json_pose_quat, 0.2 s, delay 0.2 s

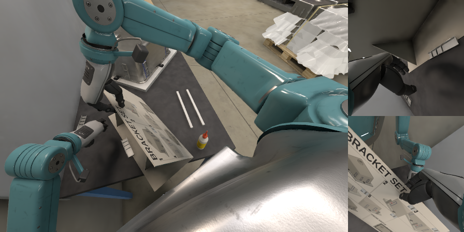R 424 -42 1026, 10 -25 -96, -9 96 -26, 0, tips 16 40 124, 21 52 125, 3 53 125. L 493 80 864, 44 16 -88, -49 87 -9, 46, tips 15 -16 125, 21 -77 125, 4 -77 125. Base. Head -35 55. Camera 147 -41 1301, 47 -33 -82, -57 -82 0
{"right": {"position": [0.424, -0.042, 1.026], "rotation": [0.043, -0.052, 0.989, -0.130], "gripper": 0.000, "thumb": [0.016, 0.040, 0.124], "index": [0.021, 0.052, 0.125], "middle": [0.003, 0.053, 0.125]}, "left": {"position": [0.493, 0.080, 0.864], "rotation": [0.240, -0.259, 0.936, 0.018], "gripper": 0.046, "thumb": [0.015, -0.016, 0.125], "index": [0.021, -0.077, 0.125], "middle": [0.004, -0.077, 0.125]}, "base": [0.000, 0.000, 0.000], "head": [-0.612, 0.961]}

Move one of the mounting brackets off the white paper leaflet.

{"right": {"thumb": [0.018, 0.063, 0.114], "index": [0.019, 0.034, 0.116], "middle": [0.004, 0.045, 0.121]}, "left": {"position": [0.447, 0.039, 0.846], "rotation": [0.102, -0.097, 0.990, -0.003], "index": [0.021, -0.077, 0.126]}, "head": [-0.612, 0.960]}
